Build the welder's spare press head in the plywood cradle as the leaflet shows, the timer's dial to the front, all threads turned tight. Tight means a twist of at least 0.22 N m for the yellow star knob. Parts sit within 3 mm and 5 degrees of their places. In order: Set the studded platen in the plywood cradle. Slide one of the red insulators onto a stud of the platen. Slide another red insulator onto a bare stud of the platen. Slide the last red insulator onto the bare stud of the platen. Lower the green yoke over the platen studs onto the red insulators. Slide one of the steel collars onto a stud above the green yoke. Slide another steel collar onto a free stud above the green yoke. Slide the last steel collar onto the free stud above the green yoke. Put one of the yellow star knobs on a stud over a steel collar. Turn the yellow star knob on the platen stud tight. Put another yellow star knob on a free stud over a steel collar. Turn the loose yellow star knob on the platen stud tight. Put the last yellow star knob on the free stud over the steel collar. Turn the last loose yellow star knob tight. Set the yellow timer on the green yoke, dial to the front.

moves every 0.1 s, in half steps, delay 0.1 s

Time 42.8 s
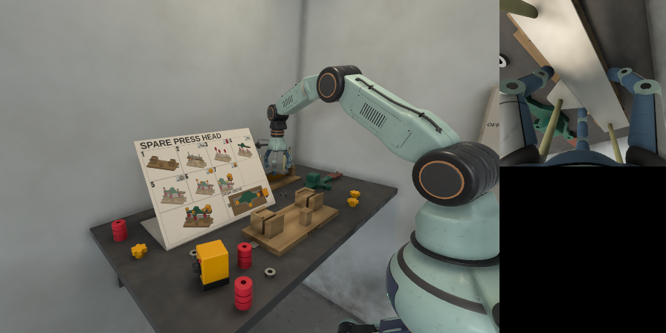C517 R530582518500600500524500597084t500444646i543525647m462522647e567492444

Rt500502500i499499499m501500499
Rt500510500i489493499m510494498
Rt500521498i476486494m523487493
Rt500529494i464479487m535480485
Rt500525494i462479485m537481483
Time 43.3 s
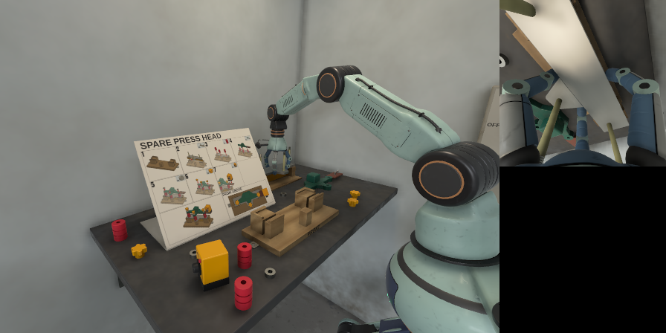C517 R530582519500600500524500597072t500455646i540522646m464519646e567493444

Ri463480485
Rt500524494
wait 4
R500492500
R500480500
R500462500
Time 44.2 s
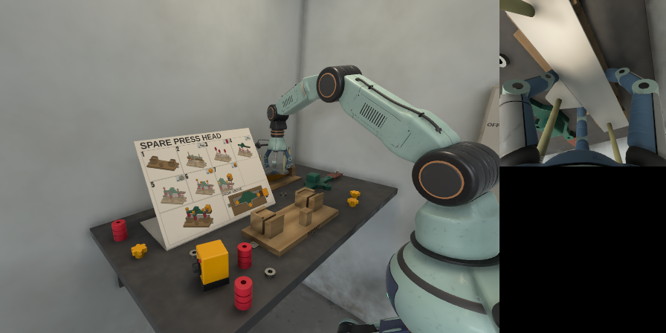C517 R530581518500600499524501597072t500454646i540521646m464519646e567492444

R500442500503500500500
R503420497
R503410495500498500500i463482485m537482483
R505404491500496500500
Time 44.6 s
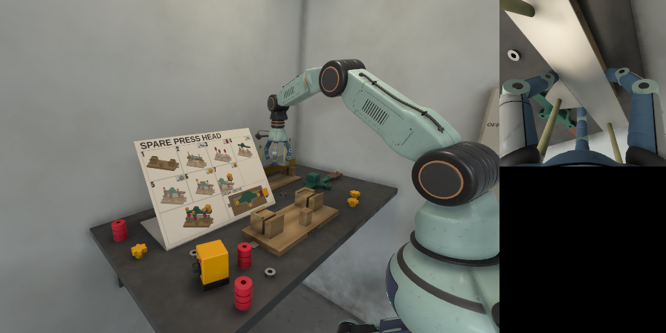C517 R531567518500600500524500597072t500455646i540521646m464519646e568487441

R509402485500492500500
R513398481500490500500
R515400475500488500500
R519404469500486500500
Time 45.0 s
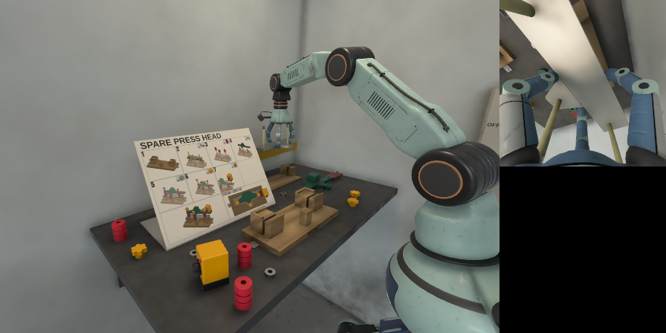C517 R533547514500600500517499599072t500455646i540522646m464519646e572479436

R521406462498484501500
R521416449498484501500
R518428434500488500500
R515448418500492500500
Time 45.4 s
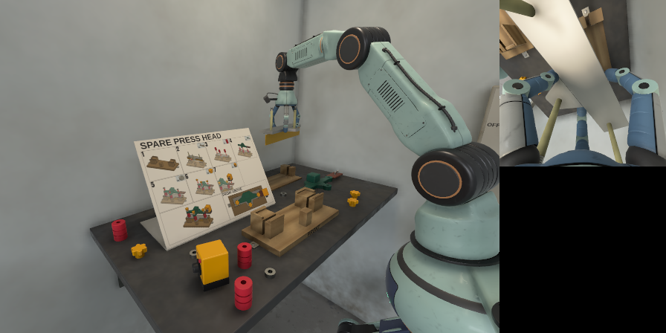C517 R537530504500600500506500600072t500455646i540522646m464519646e576467425

R510470409
R504490404
R500502402499504498500
R499512405499506498500
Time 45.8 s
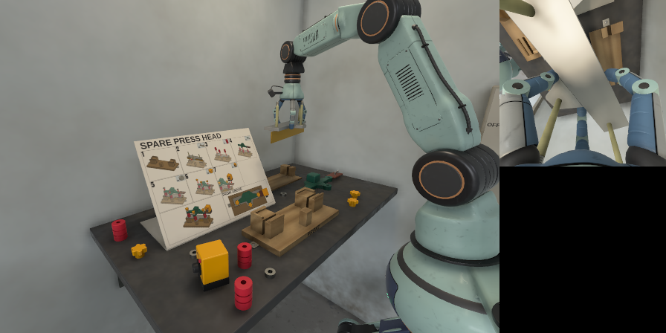C517 R539528483500600501505499600072t500455646i540522646m464519646e581456407

R498518406500506500500
R496524407498508501500
R495526409498510501500i462483485m537483483
R495528409498510501500
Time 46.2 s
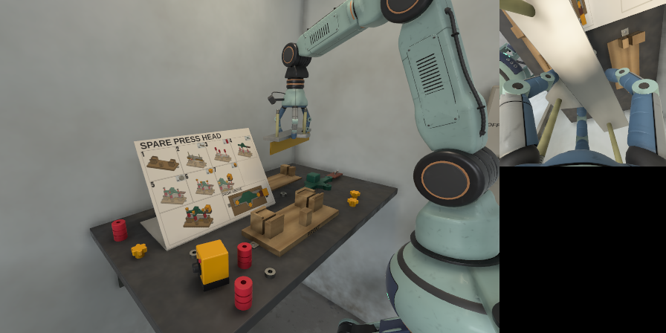C517 R538534463500600501511499599072t500455646i540522646m464519646e587450394

R496526407500508500500
R496526410500508500500
R496526410498508501500
R496530410497508500500
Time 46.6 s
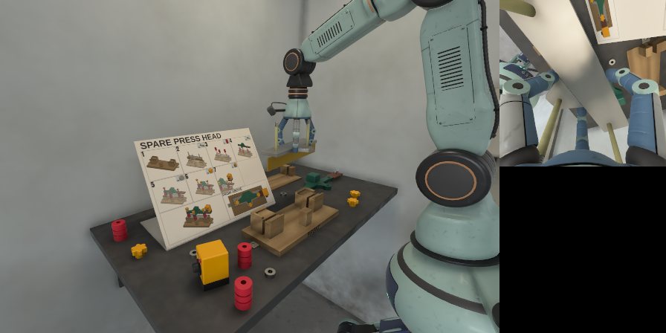C517 R537542443500600501518499598072t500455646i539522646m464519646e593447384

R495534411497508500500
R495540424498508501500
R498552437500506500500
R499556457500504500500
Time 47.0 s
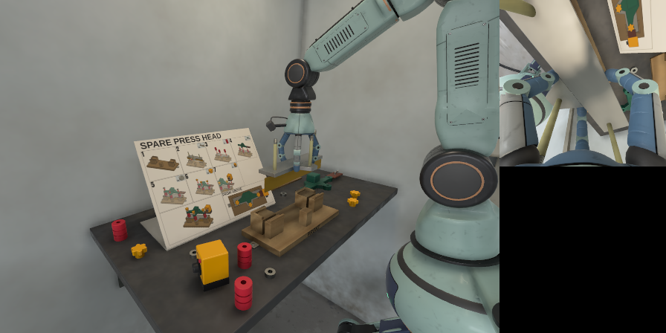C517 R536552426501600501523499597072t500455646i539522646m464519646e597447381

R498552476
R500542487498502501500
R501528494
R502514499
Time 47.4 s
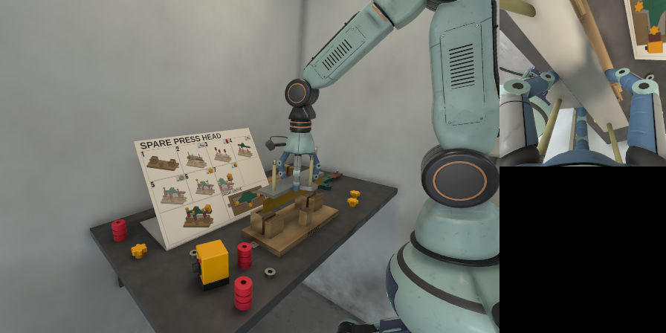C517 R535563423500600500525500597072t500455646i539522646m464519646e593447384

hold
R500496500
hold
hold
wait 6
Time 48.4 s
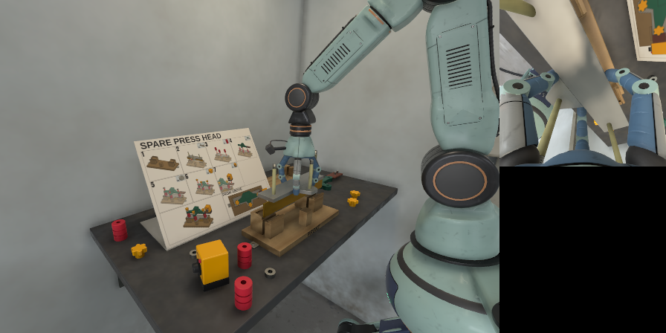C517 R535564423500600500525500597072t500455646i539522646m464519646e592448385

R502492499
Ri462483485m538484483
hold
hold
R495506504498500501500
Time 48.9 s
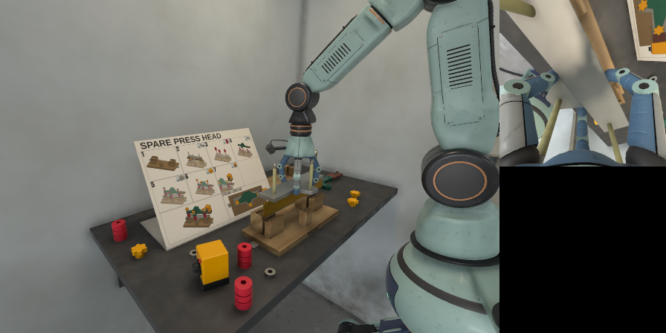C517 R536564423500600500524500597072t500455646i540522646m464519646e592448384

R491516505
R493514504498500501500
R497508500
R502504499
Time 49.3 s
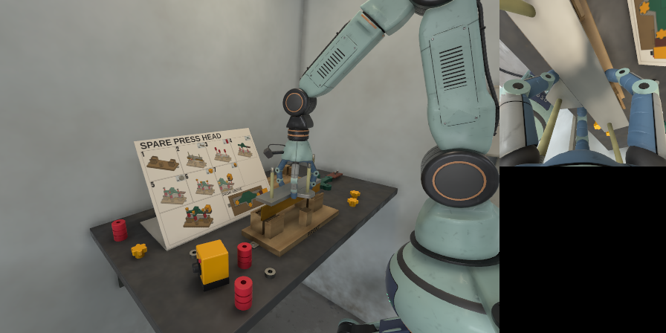C517 R534568423500600499524501597072t500455646i540522646m464519646e589449387

R502504499
R500510500
R500516500
R500524500
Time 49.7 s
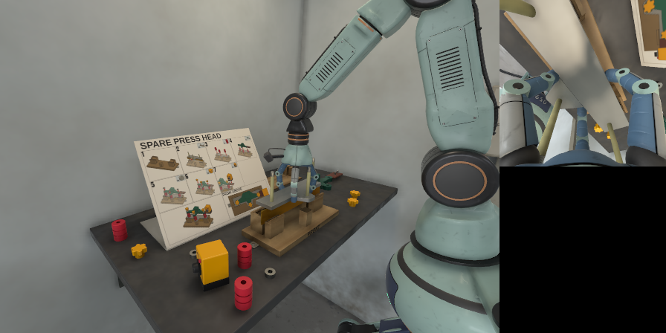C517 R534572423500600499524501597072t500455646i540522646m464519646e587449388

R502528499
R502526499
R500518500
R500506500
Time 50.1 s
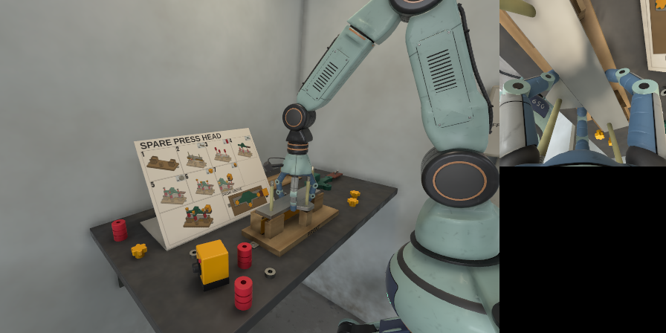C517 R534579423500600499525501597072t500455646i539523646m464519646e582451391

R502498499
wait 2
R500500500t500518496i470486490m530486489
Rt500506499i489495498m511495498
Rt500499500i501501500m499501500
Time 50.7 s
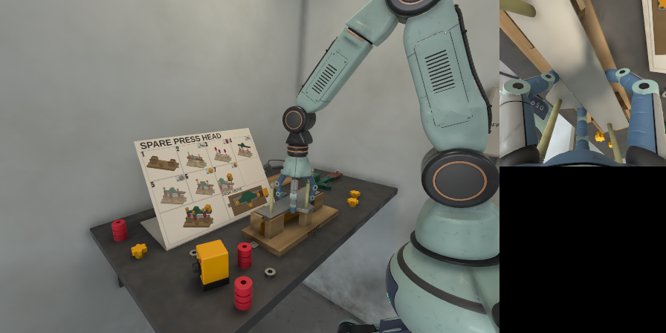C517 R534579423500600499525501597072t500455646i540523646m464519646e582451391

Rt500497500i502502500m498502500
Rt500495500i504502500m496502500
Rt500485500i512507500m485510500
Rt500489500m484511499
Ri506504500m490507500
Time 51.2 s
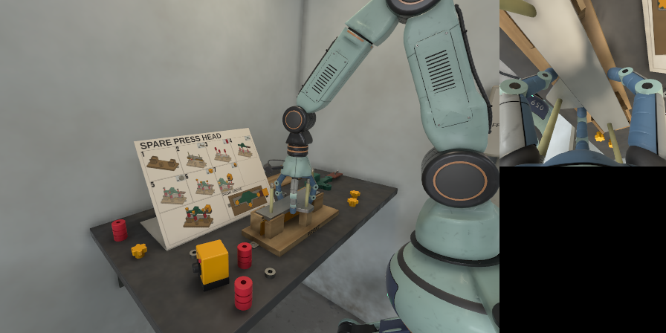C517 R534579423500600499524501597094t500444646i548528647m454526647e582451391

Rt500499500m498502500
hold
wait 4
R500498500
R500486500
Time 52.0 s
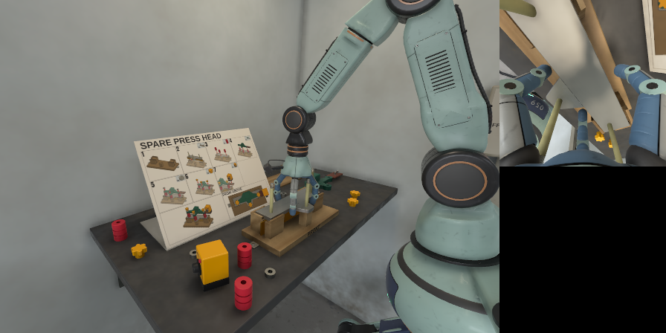C517 R534579423500600499524501597104t500441646i552530647m448530647e582451391

R500474500
R500468500
R500468500
R500478500
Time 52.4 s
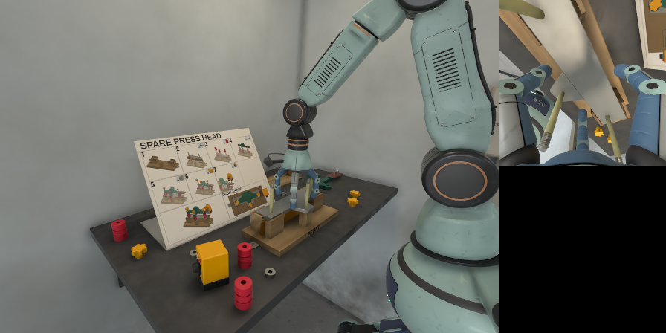C517 R534572423499600499524501597104t500441646i552530647m448530647e586449388

hold
hold
hold
hold
R500476500t500507500i495497500m505497500
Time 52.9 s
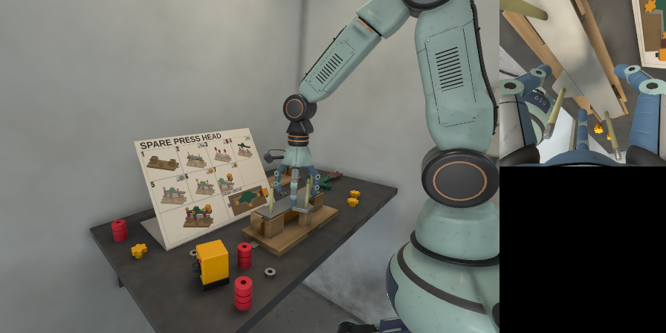C517 R534571423499600499524501597104t500441646i552530647m448530647e587449388

R498450501t500513500i489494500m510494500
R494430499i489494500m510494500
R490420498501502502500i490494500m510494500
R481406495504504502500t500503500i490494500m510494500
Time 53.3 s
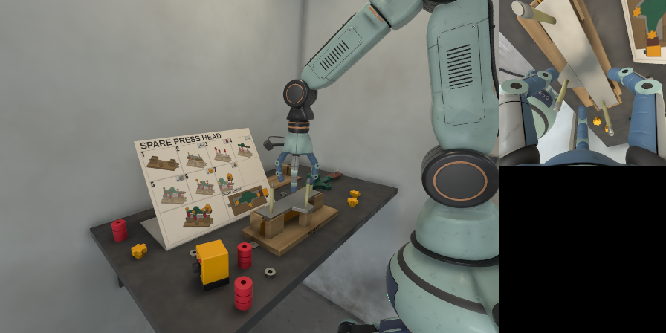C517 R533557423499600500525501597079t500453646i541524647m459524647e595447383

R470402491505504503500t500511500i490494500m510494500
R454406488507504505500t500511500i496497500m505498500
R440412484509506508500t500505500i496497500m505498500
R425424478513510510500t500501500i499500500m501500500
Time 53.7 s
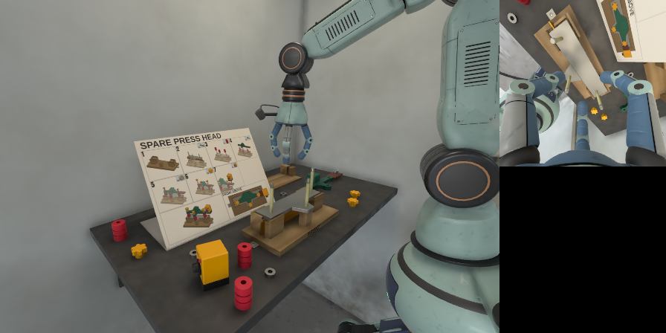C517 R524537421495600505529496596060t500463646i533519647m467519647e601446380

R414436475515510511500t500505499i491495498m508495498
R403450473516510513500t500503500i498499500m502499500
R398464473517512512500t500506499i492495498m509495498
R395478470519512513500t500500501i502501501m498501501
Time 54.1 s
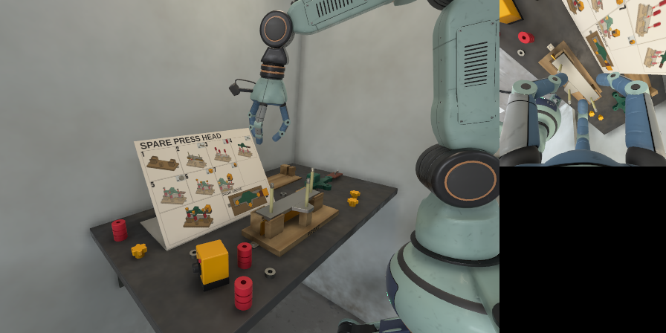C517 R504525415488598518537488592049t500466646i528516646m472516646e594447383

R392486467520512515500
R391494468520512515500m496502501
R393502471520512512500t500499500
R392508469520512512500
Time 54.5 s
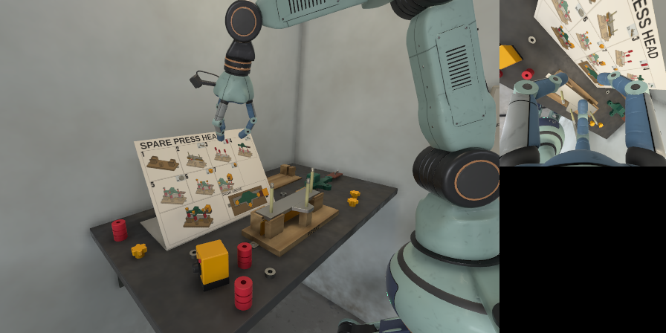C517 R480523408482592533547478585053t500466647i530517647m470517647e577452384

R391510468520512512500
R392510469522512511500
R392510469522512511500
R392514469522510511500
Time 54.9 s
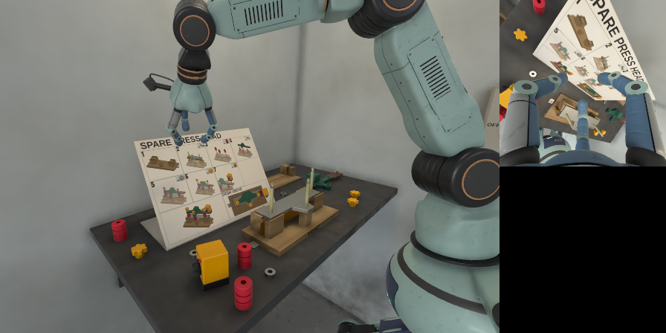C517 R457525402479585549557470576053t500465647i530517647m470517647e556462378

R392518469523510509500
R392526469523508509500
R398536470522506511500
R405554472522502511500
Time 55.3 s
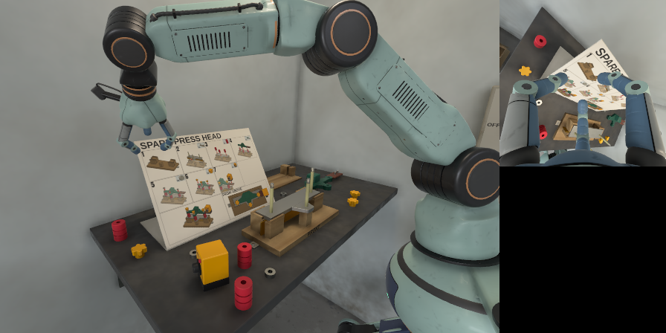C517 R434530395478575563564463567053t500465647i530517647m470517647e534484369

R416570476519496510500
R439588483512490508500
R463602489509484508500
R481608495505480506500
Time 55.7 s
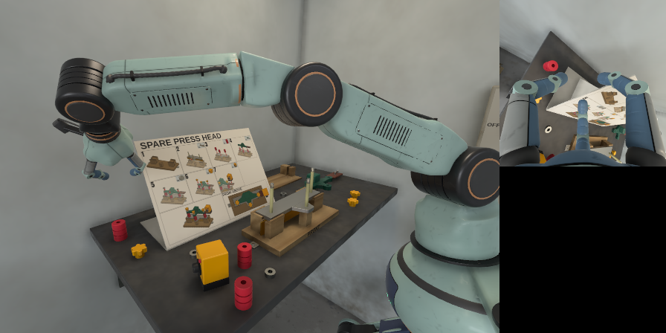C517 R420548391470566569563460566053t500465647i530517647m470517647e525502364

R490608498502480506500
R491598505499482506500
R490582510498486504500
R490556516
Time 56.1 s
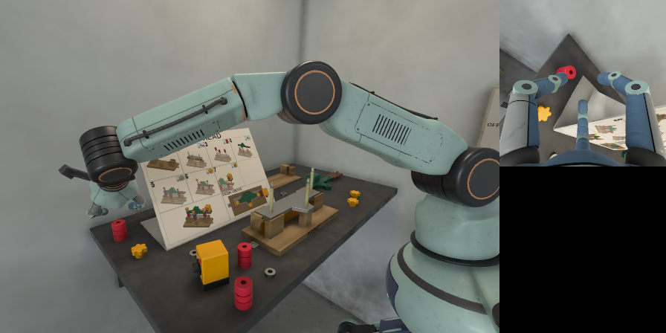C517 R417568391459564565556462573053t500465647i530517647m470517647e524501366

R490534516
R492516509
hold
hold
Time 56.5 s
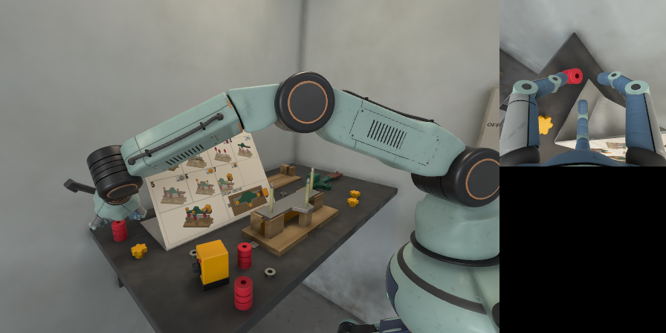C517 R416573393458564564555462574053t500465647i530517647m470517647e523505367

hold
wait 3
R495512509
R488524517500500497500
R485530523
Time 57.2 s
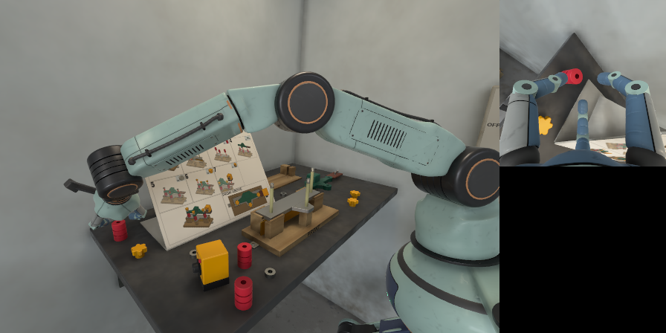C517 R415575395458564564555462574053t500465647i530517647m470517647e522507367

R485532523
R485532523
R485532520
R490526516
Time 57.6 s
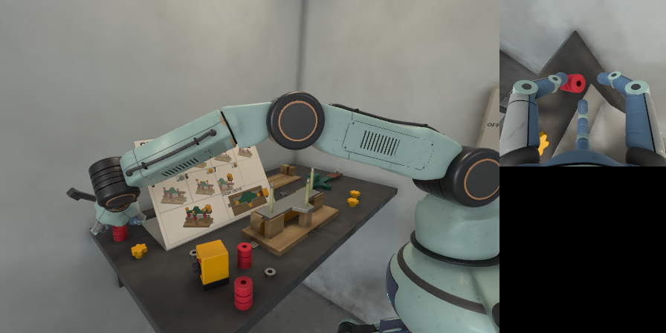C517 R412582399459565564555461574053t500465647i530517647m470517647e519515369

R493518514
R495508507
R498504501
hold
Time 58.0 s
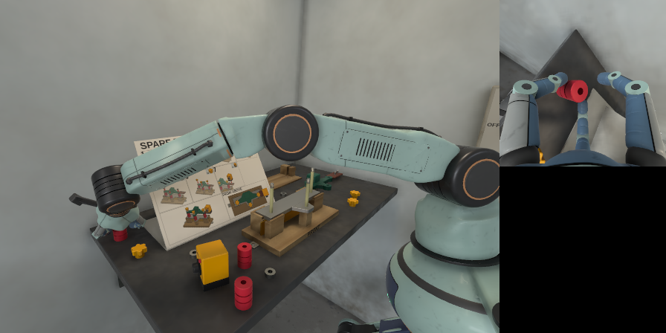C517 R410585402459565564555461574053t500465647i530517647m470517647e518518370

hold
Rt500508500m508495500
hold
Rm507496500
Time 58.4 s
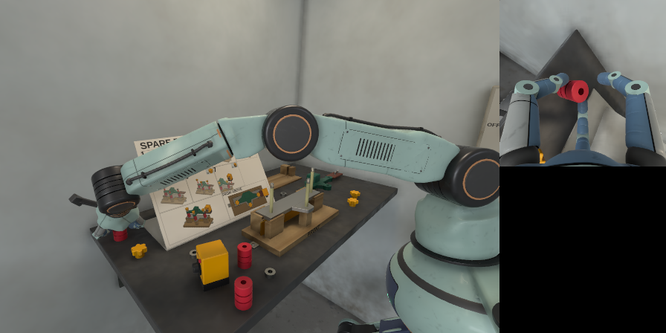C517 R410585402459564564555461574045t500471647i530517647m475514647e518518370

hold
hold
Rt500502500m502498499
Rm503498499
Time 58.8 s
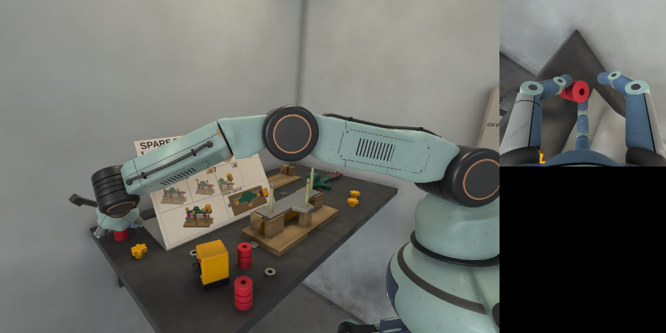C517 R410585402459564564555461574042t500473647i530517647m478513647e518518370

Rt500503500m504497499
Rt500503499
Rm504497498
Rt500502498m504496498
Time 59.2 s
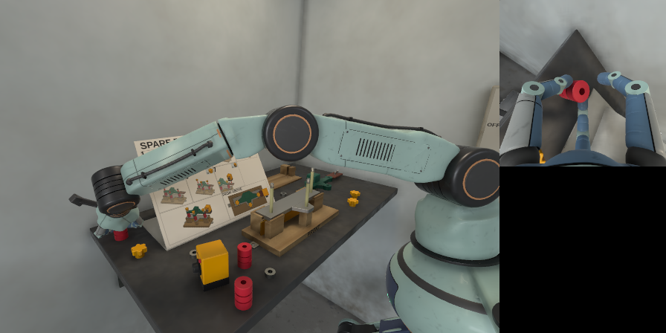C517 R410585402459564564555461574041t500474647i530517647m479513647e518518370

Rt500502498m503496498
R500496500
R500484500
R500466500
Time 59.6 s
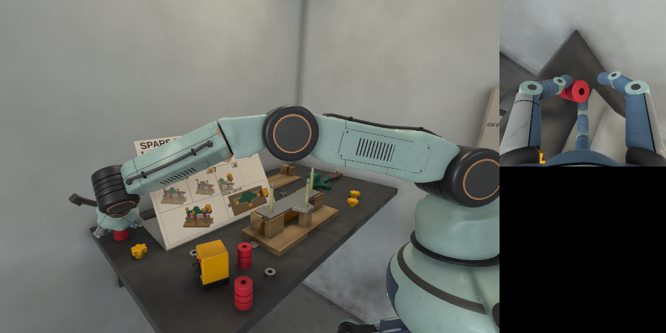C517 R410584402459564564555461574041t500473646i530517647m480512646e519517370

R500442500
R503422500500498500500
R506412501
R506406501500498500500
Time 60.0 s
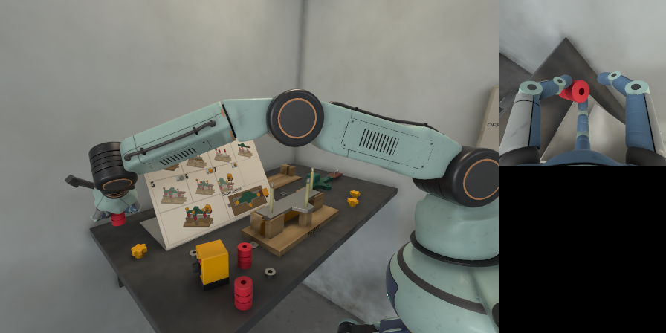C517 R411568402458564564554461575041t500473646i530517647m480512646e521508370

R507402502500496500500
R511396504500494500500
R518392506500494500500
R524392507500492500500
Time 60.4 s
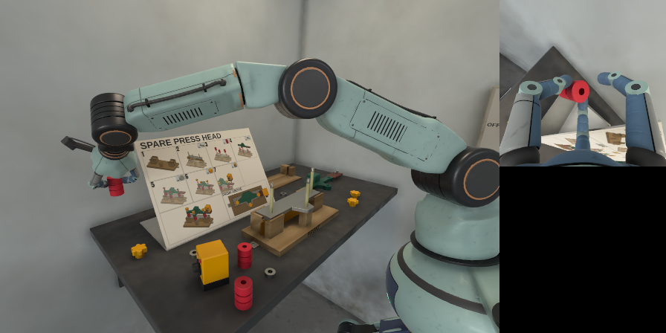C517 R413546402455564562551461577041t500473646i530517647m480512646e527495372

R531394506500488500500
R538398508499484498500
R549400512499480498500
R557404513500478500500
